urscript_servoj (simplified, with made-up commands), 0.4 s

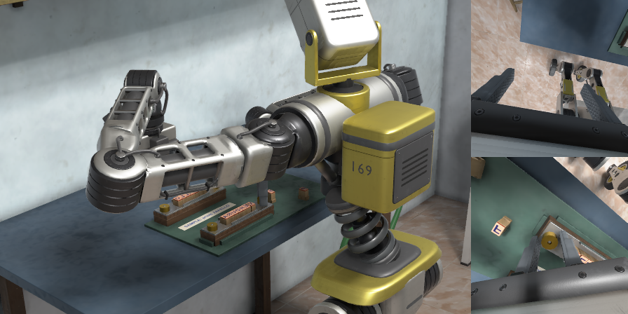R joints 71 44 -91 109 -108 82 -161, 394 -160 56, 0 0 -100, -75 66 0, 33. L joints 109 81 -87 134 -73 103 -125, 287 295 272, 0 0 -100, 0 -100 0, 110. Torso joints 415. Base. Camera -811 1214 895, 64 -68 -37, -74 -68 -3
right: servoj([1.2417, 0.7619, -1.5901, 1.9110, -1.8840, 1.4235, -2.8096])
right: rq_move(179)
left: servoj([1.8948, 1.4182, -1.5206, 2.3444, -1.2714, 1.7977, -2.1796])
left: rq_move(0)
set_torso([0.415])
set_base([0.000, 0.000, 0.0000])

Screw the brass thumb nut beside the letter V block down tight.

right: rq_move(255)
set_base([0.000, 0.000, 0.0001])
